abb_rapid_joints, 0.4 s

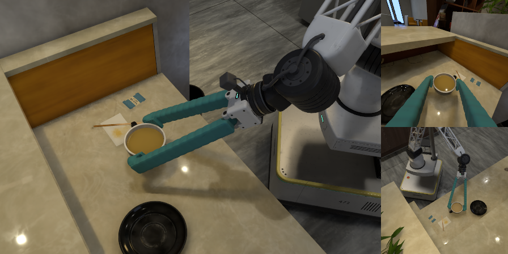R joints -58 20 110 -71 44 -71, 756 602 906, 77 0 -64, 0 -100 0, 102. Torso joints 187. Camera 557 1057 1570, 12 -61 -78, -98 -19 0
MoveAbsJ [-57.8,19.9,109.5,-70.5,43.9,-70.9], vmax, fine, tool0;
g_MoveTo 102.3;
Set_torso [186.6];

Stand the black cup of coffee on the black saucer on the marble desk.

MoveAbsJ [-58.0,19.3,110.4,-72.8,39.6,-72.8], vmax, fine, tool0;
g_MoveTo 84.6;
